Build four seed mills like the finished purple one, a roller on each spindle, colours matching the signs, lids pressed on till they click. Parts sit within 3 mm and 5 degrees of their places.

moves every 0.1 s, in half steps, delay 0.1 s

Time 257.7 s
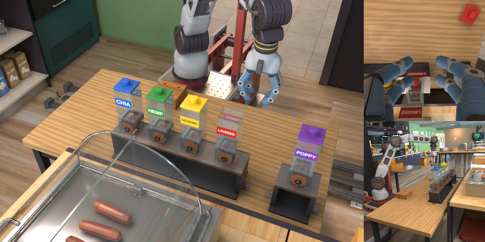C541 R555661461500600500590500457036t519474646i518526647m482526647r482474647e523595550

R596560518500524497500
R596560513500524497500
R593562507501524499500
R592566503500524500500
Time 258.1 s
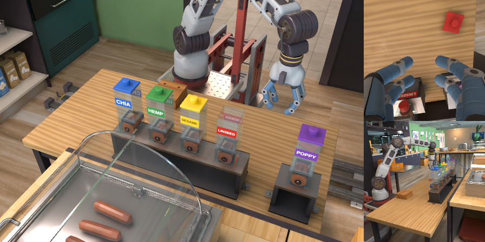C541 R574674464500600500582500442036t519474646i518526647m482526647r482474647e531597549

R593566499500524500500
R592566497499522499500
R588568493499518499500
R567574497499512499500
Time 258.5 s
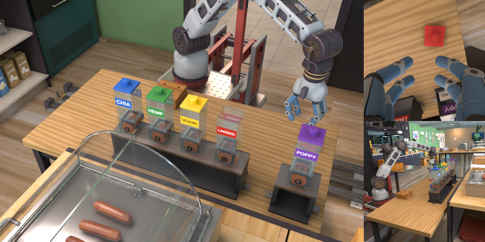C541 R593687464500600500571500430036t519474646i518526647m482526647r482474647e542605543

R544582496501508499500
R518570499
R506552500
R500524500
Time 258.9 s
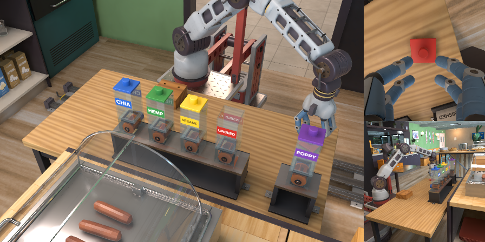C541 R601702464500600501568501426036t519474646i518526647m482526647r482474647e549612538

R500508500
hold
hold
R500516500500498500500t500501499i500497499m500497499r500503499
R500530503t500506499i500491498m500491498r500509498
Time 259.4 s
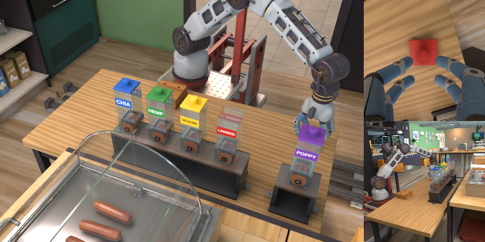C541 R601704464500600501568500426036t519474646i518526647m482526647r482474647e549612538

R500540503500498500500t500502500i500497500m500498500r500502500
R500534500t500505499i500492498m500492498r500508498
R499526499t500499501i500502501m500501501r500499501
R500516500t500502501i500498501m500498501r500502501
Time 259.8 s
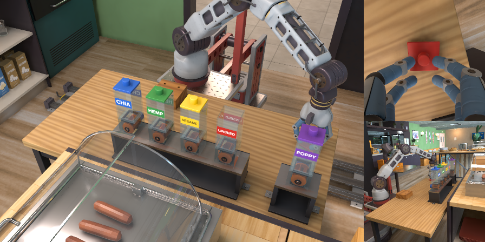C541 R601711464501600501569500427026t519478646i518520646m482520646r482480646e550614536

Rt500505501i500498501m500498501r500502501
Rt500504501
Rt500505500i500496500m500495500r500504500
Rt500505499i500501500m500496500r500504500
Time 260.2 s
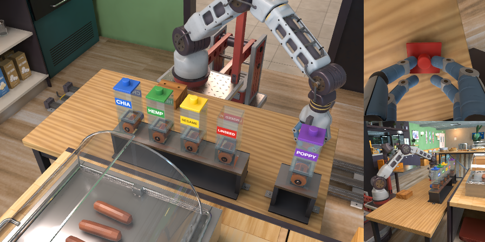C541 R601712464501600501569500427021t519482647i518518646m482518646r482482646e550614536

Rt500508497i500490497m500491497r500509497
R500498500t500519491i500473487m500476487r500525487
R499478499t500527485i500459475m500465477r500535477
R494456500i500462477m500473483r500527483
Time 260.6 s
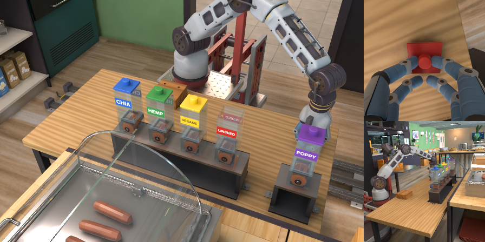C541 R601712464501600501569500427017t519485646i518517646m482506643r482493643e550614536

R477442497499502501500t500524488i500465481m500478487r500522487
R458440494499506501500t500518493i500473488m500486494r500514494
R439430489499514499500t500511496i500482493m500494498r500506498
R429420488497522497500m500494498r500506498
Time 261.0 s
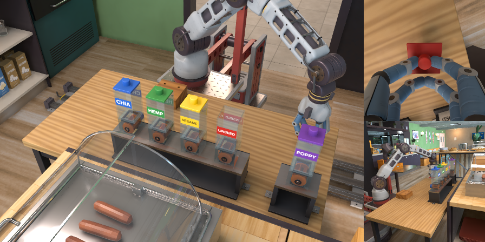C541 R597702463500600500567500426015t519485646i518516646m482505642r482495642e547610539

R427416488496532499500i500483494m500495498r500505498
R428418489496536499500t500511496i500484494r500505498
R429422488496538499500t500510496i500485494m500496498r500504498
R429420488496540496500
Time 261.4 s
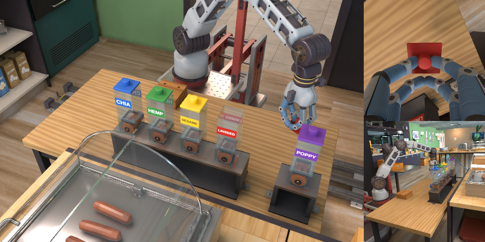C541 R583686461502600497552497414017t519485646i518517646m482506643r482494643e537602544

R429420488496540496500i500486495m500497499r500503499
R428420489496540496500t500509497
R429422488496538496500
R431420489496538496500
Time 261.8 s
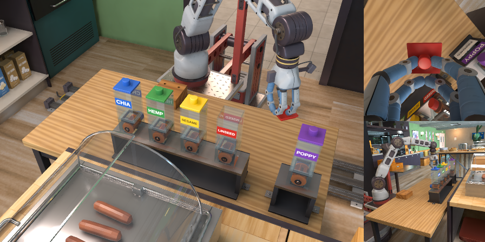C541 R568670458503600493526493404017t519485647i518517646m482506643r482493643e528597549

R429420488496538496500m500497499r500503499
R429422488496540496500i500487496m500498499r500502499
R428426483497540494500i500488496
R427430476497538494500t499508497
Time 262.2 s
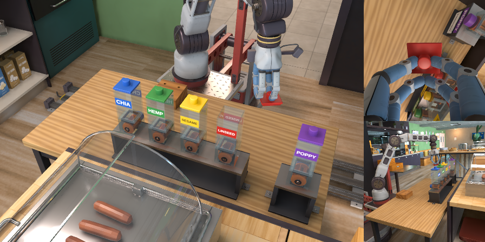C541 R554654455505599489499490401017t519484647i518517646m482507643r482493643e522593552

R423440461497538494500
R424452445497538494500r500501500
R427472428497532494500t500509497i500487495r500502499
R432486421497526494500t500508497i500488496m500499500
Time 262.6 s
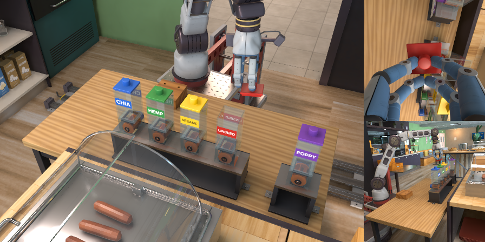C541 R539641448506599486471489405017t518484647i518517646m482507643r482493643e517595548

R442496426497516497500i500487495m500498499
R456502440499508499500t500510496i500485494m500495498r500504498
R475512463t500512495i500483493m500493497r500507497
R489522483500502500500t500508497i500489496m500499500r500501500
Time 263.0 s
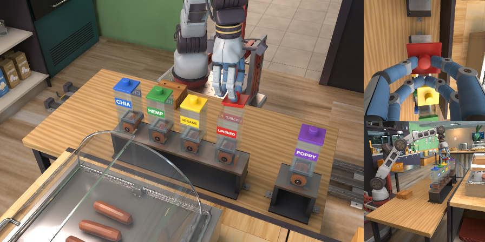C541 R527639434507599484459488409017t518484647i518517646m482507643r482493643e513604534

R499514499
hold
R501500501499500501500m500499499
hold
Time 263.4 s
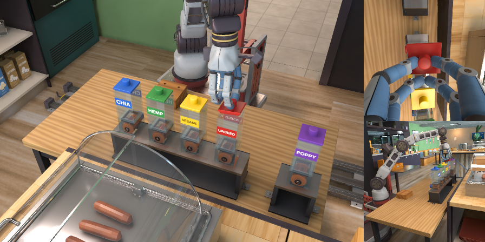C541 R525642432507599484458489410017t518484647i518517646m482507644r482493644e513605532

hold
R500508500
R503516500501502499500
R503520503
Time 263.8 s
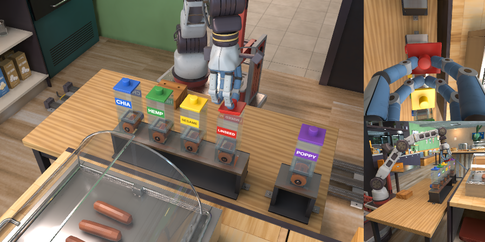C541 R526643432506599484458488410017t518484647i518517646m482507643r482493644e513605533

R500516503
R498508507
R496504507
R497500508503500503500
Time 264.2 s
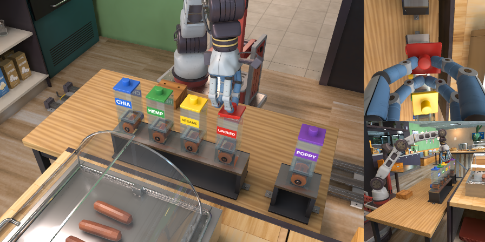C541 R526646432507599485458489410017t518484647i518517646m482507643r482493644e513604534

R497500506506500503500t501508497i499488496
R501502501513500504500
R501502496517500506500i499488496
R504506490521500507500i499488496
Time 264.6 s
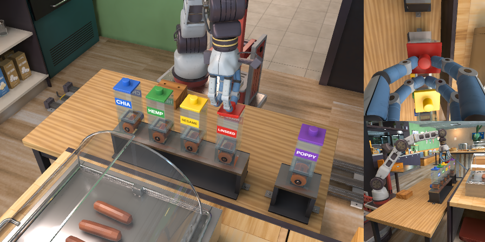C541 R525646434505599488458491410017t519484647i518517646m482507643r482493644e513605533

R503504492518500507500i499488496
R503508492513500504500i499487495m500497499r500503499
R503506494i499488495m500498499r500501499
Ri499488496
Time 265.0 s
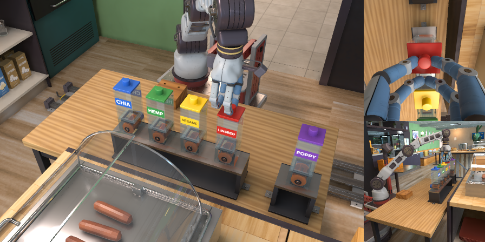C541 R526647432500600500458500409017t519484647i518517646m482507643r482493644e515617520

Ri499488496
Ri499488496r500502499
Ri499487495m500498499
hold
R501504499
R501512499i499487495
R501518499t500509497i499486495m500496499r500504499
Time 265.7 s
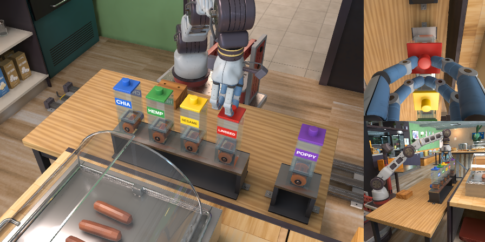C541 R526648432500600501458501409017t519484647i518517646m482507643r482493643e515618519

R501526499t500511496i499482493m500493497r500507497
R500532497t500514495i499478491m500489495r500511495
R500534497t500517493i500476490m500487493r500513493
R499536496t500519492i500472488m500484491r500516491
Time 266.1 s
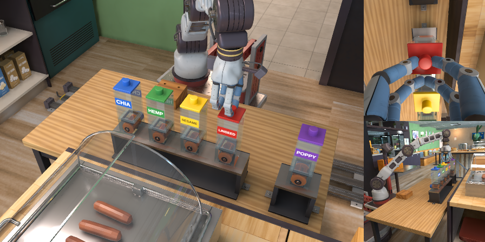C541 R526648432501600500458500409016t519486646i518518646m482506643r482494643e515616521

Rt500521490i500468485m500481489r500519489
R500536494t500522490i500467484m500480488r500520488
Rt500522489i500466483m500479487r500522487
Rt500523488i500465482m500478486r500522486
Rr500523486
Rt500524488i500463481m500476485r500524485
R499532496t500527486i500460478m500473482r500527482
R499514496i500460477r500528481
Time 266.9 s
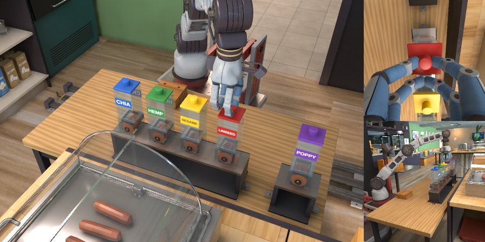C541 R526648432502600499458500409015t519486645i518517645m482505642r482495642e515615522

R500498494t500521490i500468485m500479487r500522487
R500494497t500508497i500489496m500492496r500508496
Rt500500499i500501500m500500501r500499500
Rm500501500
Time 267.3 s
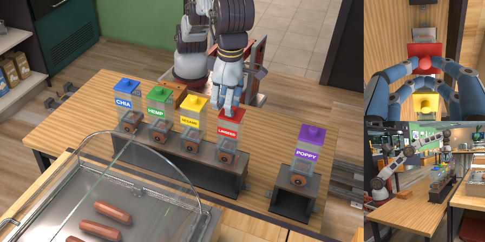C541 R526648432501600501458501409016t519486645i518517645m482505642r482495643e515619519

Rt500500499
Rt500500499i500500499m500501499r500500499
Rt500497500i500502500m500502500r500498500
Rt500493501i500506500m500509502r500491502
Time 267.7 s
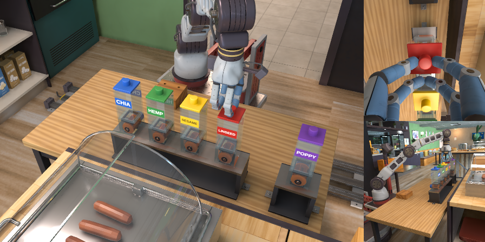C541 R526648432500600501458501409021t519483645i518520645m482508643r482492643e515619519

Rt500492502i500506501m500513503r500488503
Rt500495501i500504501m500512503r500488503
Rt500499501i500501501m500508502r500492502
Ri500499500m500505501r500495501
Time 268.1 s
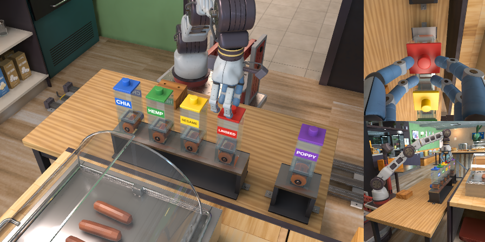C541 R526648432500600501458501409033t519476646i518525646m482519646r482481646e515619519

Ri500498500
hold
hold
R500492500494500500500r500499500
R500482500490500498500
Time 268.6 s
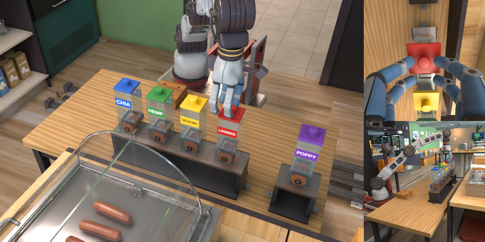C541 R526648432500600501458501409031t519477647i518523647m482523646r482477646e515619519

R500472503484500498500
R500472503484500498500t500498500i500501500m500502500r500498500
R504468510t500495500i500504500m500505500r500496500
R510472519t500499500i500502500m500502500r500499500
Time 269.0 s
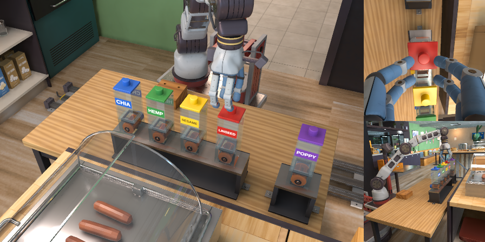C541 R526642432501600491458492410034t519475647i518524647m482525646r482475646e515610527

R519470540t500497500i500504500m500504500r500496500
R529464564t500499500i500502500m500502500r500498500
R536460580t500495500i500505500m500505500r500495500
R540456587t500493500i500507500m500507500r500493500
